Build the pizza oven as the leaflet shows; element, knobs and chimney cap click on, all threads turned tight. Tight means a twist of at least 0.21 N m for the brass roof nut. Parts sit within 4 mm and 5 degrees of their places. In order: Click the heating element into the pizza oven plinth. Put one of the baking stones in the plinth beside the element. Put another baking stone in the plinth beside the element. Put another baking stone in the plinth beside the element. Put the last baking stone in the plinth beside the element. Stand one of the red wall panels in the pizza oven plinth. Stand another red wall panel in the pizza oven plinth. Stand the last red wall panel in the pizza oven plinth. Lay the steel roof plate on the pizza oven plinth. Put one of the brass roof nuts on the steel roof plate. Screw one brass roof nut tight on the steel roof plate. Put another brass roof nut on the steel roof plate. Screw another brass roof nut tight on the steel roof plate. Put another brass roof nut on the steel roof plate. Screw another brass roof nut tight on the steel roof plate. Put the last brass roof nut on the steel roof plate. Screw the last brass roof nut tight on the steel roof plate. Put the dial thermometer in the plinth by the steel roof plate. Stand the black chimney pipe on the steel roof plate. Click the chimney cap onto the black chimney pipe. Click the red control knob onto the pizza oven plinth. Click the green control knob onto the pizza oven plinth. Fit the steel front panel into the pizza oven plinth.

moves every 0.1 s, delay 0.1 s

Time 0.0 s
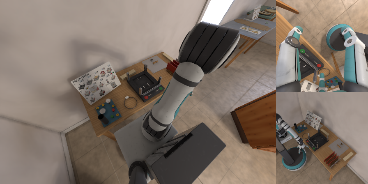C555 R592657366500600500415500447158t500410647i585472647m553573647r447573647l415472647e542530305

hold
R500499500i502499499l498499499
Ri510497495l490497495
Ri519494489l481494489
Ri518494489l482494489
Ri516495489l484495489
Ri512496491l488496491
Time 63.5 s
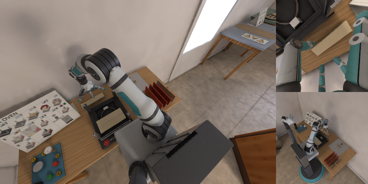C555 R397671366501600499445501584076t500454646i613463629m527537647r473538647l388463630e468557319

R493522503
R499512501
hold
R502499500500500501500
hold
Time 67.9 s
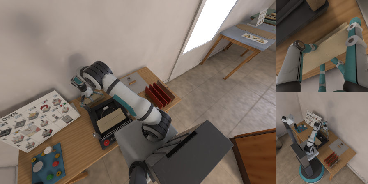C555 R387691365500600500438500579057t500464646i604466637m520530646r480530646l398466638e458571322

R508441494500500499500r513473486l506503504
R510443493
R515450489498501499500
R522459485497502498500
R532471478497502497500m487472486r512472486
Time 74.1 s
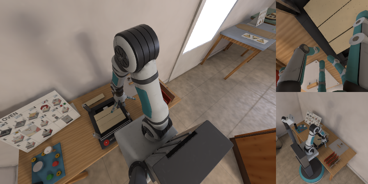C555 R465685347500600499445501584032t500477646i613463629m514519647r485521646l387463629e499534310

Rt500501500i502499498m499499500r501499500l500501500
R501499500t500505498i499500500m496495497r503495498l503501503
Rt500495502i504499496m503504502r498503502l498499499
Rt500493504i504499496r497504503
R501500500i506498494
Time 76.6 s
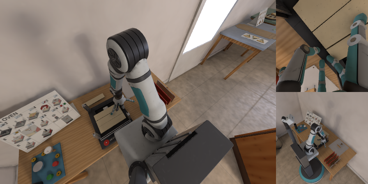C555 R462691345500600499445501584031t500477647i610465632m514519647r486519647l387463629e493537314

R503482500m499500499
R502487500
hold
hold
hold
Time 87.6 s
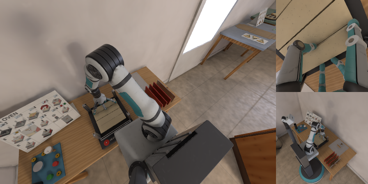C555 R423690344507599490445512583059t500461646i600467640m521531647r479531646l400466639e473549315

Rt500500499m500500499r499500500l501500501
Rt500499500i500501500m501500500
R501500499t500496500i501500499m502503500r498503500
R501500499501500501500i500500499m502503500
Rt500498500i499500501l501501501
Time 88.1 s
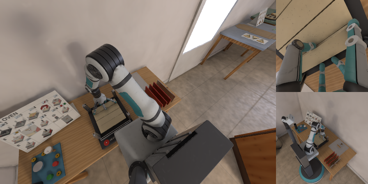C555 R423690344506599490445512583064t500459646i601467639m523532646r478532646l400466639e474549315

Ri498501501
Rt500501500i501500500
R500500501i499501501l502501501
R499500503i497501502
R498499504i504499497m501501500r499501500l496499497
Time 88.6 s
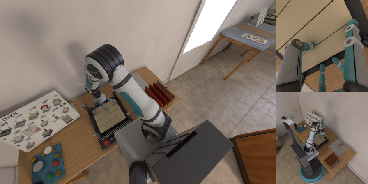C555 R422690344506599490445512583067t500458646i600467640m524533646r477534646l401467640e474549315

R499499504t500499500i505499496l490498493
R500499502i507498495r498501500l488497492
Ri508498494m501501500
Ri508497493l494498495
hold
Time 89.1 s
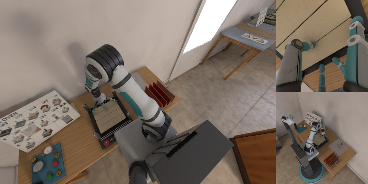C555 R422690346506599490445511583070t500457646i607465635m525535646r475535646l390464631e473550316

hold
Ri504499496
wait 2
R501493500
R502485500
R505473500500501500500
R509463501500502500500t500501500m500499500r501499500
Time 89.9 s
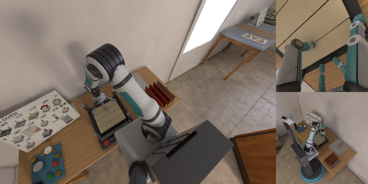C555 R422687346506599490445511583070t500457646i609465633m525535646r475535646l388463629e475548315

R518456503500504500500t500504500m498496500r503496500
R527456505500507500500t500508500m496493500r505493500
R538465506500511500500t500510500m494491500r506491500
R546476507501515500500t500511500m493491500r507491500
R553485509501519500500t500511500m493491500r507491500
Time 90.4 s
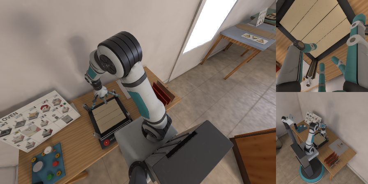C555 R433667348504599490454511588056t500464646i609465633m522529646r479529647l387463629e491536308

R558489510501521500500t500511500m493491500r507490500
R561491510502524500500t500503500m498498500r501498500
R562491509502526500500t500509496i502499498m495493496r505493496l502501502
R562491509502527499500t500501500i504499496m499499500r501499500l500500499
R561491510502527499500t500503501m498497501r502497501
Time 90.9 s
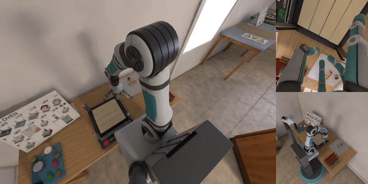C555 R460661352500600492489508599033t500476646i609465633m515520646r485520647l388463629e510528300

R561492511502528499500l499500499
R561492511502528498500t500502499m499498499r502498499
R561491510502527498500t500516491i501499499m491488492r509487492l501500501
R561491510502527498500t500500501i504499496m499499500r501499500l499500500
R561492510502526497500t500497503
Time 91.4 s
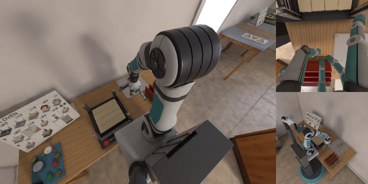C555 R495656358497600496544505590019t500483644i609465633m511515645r490514645l388463629e522526289

R561492511501524497500l499500500
R560492511501522498500i502499498
R557495510501519498500t500499500
R548506509501515498500
R538518508500511498500i504499496
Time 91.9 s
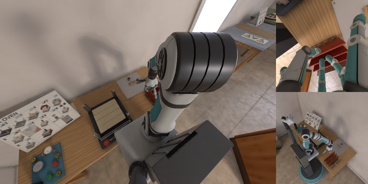C555 R527653363498600499578502563023t500481647i609465633m511516646r489515647l388464630e524525285

R523523505500506498500l498499498
R510521503
R503513501i502499498
R501505500l500500499
R500501500
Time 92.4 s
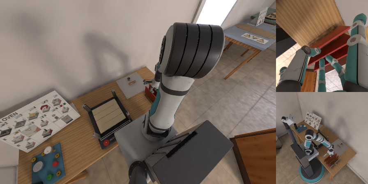C555 R538662365500600499584501554023t500480647i610465632m511516646r489515647l387463629e526526295

Ri504499496
hold
Rl500500501
hold
Rl500500501
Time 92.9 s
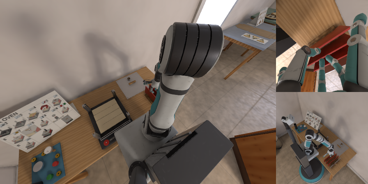C555 R538663365500600500584500555023t500480647i610465632m511516646r489515647l387463629e526527296

R500500500
hold
R500500500l499500499
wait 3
Rl498499498
hold
hold
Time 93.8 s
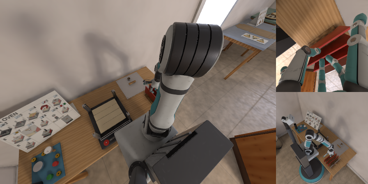C555 R538663365500600500584500555023t500480647i610465632m511516646r489515647l388464630e526527296

R499505500
R499511499
R499521499500501500500
R499528500
R499529500
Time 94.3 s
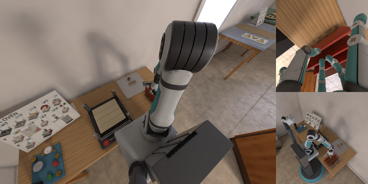C555 R537670365500600500584500554023t500480647i610465632m511516646r489515647l387463629e527527301

R500524500t500502500i503499497m499499500r501499500
R500517500t500505500m498496500r503496500
R501511500t500505500
R501505500t500505500m497496500r503496500
Rt500505500m497496500r503495500
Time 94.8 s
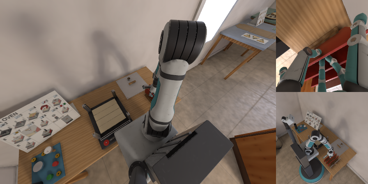C555 R537680365500600500584500554015t500485647i610465632m510513647r491512647l387463629e528531312

R500500499t500505500m497496500r503496500
Rt500505500m497496500r503495500
Rt500500499m497496499r501499499
Rt500505497m497496498r503495497l501500501
Rt500514491i500499500m493491493r508489492l503501503
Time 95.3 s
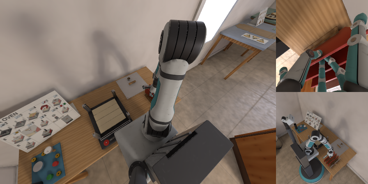C555 R537680365500600500584500554008t500488647i610465632m507509647r493509648l387463629e528531312

Rt500522486i497501503m489486488r512484488l506502505
R500498500t500523485i494502505m488485487r513483486l508503507
R500493500i493502506m489485487
R500485500i494502505l506502505
R500473499i495501504m489484487l506502505
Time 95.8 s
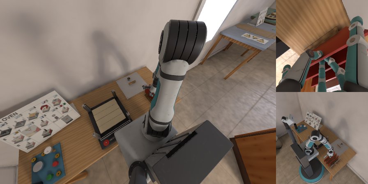C555 R537679365500600500584500554005t500490646i605466637m506509646r494509647l395466636e528531311

R498461498l506502504
R487458495
R474462492
R461466489t500521485i499501501l504501502
R454467486r512482486l505502503
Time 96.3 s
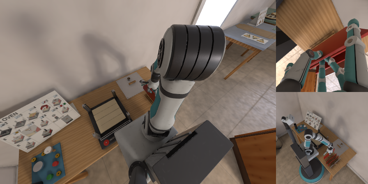C555 R529660363500600500584500554005t500490646i601467639m506509646r494509647l402468640e524526293

R450467485499500500500
R450468485l505501502
R450468486499499500500
R450467486498499500500l503501501
R450467486l503501501
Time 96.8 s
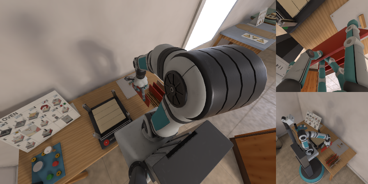C555 R503643355502600499584499554005t500490646i600468640m506509646r494508647l409470644e526526274

R450468487
R450468487499500501500
R451470486498500500500
R454482487
R458497489
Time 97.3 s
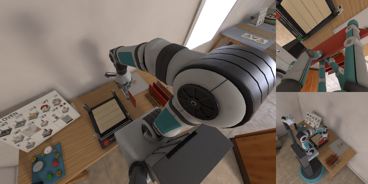C555 R476627348503600498584499555005t500490646i600468640m506509646r494508647l411471645e531526273

R467516492
R477530494
R488531497
R497524499
R501512500
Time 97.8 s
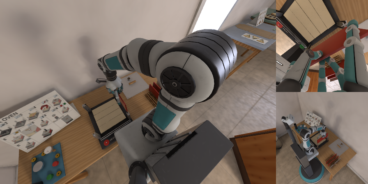C555 R463638344503600497584499555005t500490646i600468640m506509646r494508647l411471645e524525282

R502504500
hold
hold
hold
hold
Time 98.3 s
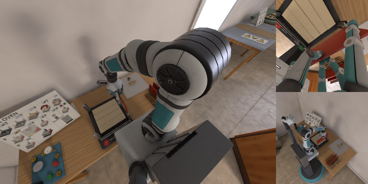C555 R463640344502600497584500555005t500490646i600468640m506509646r494508647l411471645e523525284

hold
R502498501
hold
R502498500
hold
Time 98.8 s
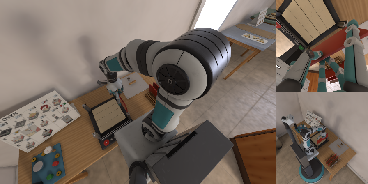C555 R463640344502600497584500555005t500490646i600468640m506509646r494508647l411471645e523525284

hold
hold
hold
hold
R501502501498499499500t500520486r511481486
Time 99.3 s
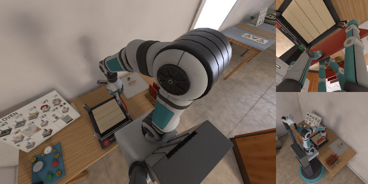C555 R463640344502600497584500555005t500490646i600468640m506509646r494508647l411471645e523525284

R501505501497499498500
R501507501
R501506501
R501504501
R500501501
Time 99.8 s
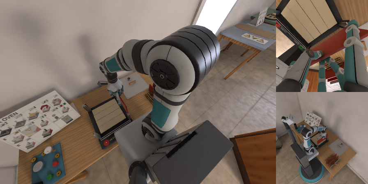C555 R463644344504600494583500555005t500490646i600468640m506509646r494508647l411471645e520526287

R499500502
R500500502
R501502501
R502504500501500501500
R502507498
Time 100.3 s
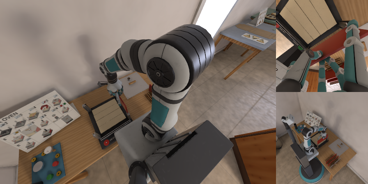C555 R462645345504600494583500555005t500490646i600468640m506509646r494508647l411471645e519526288

R503508498502500501500
R503505498501500501500
hold
R501498500
hold
hold
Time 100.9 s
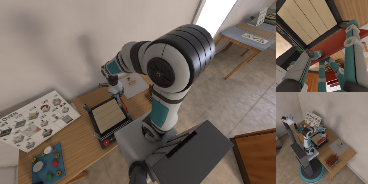C555 R463648344503600496583500555005t500490646i600468640m506509646r494508647l411471645e519526288

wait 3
R502504499
R502512499501500501500m490484488r511481485
R502523499
R502532499501500501500
R501536499
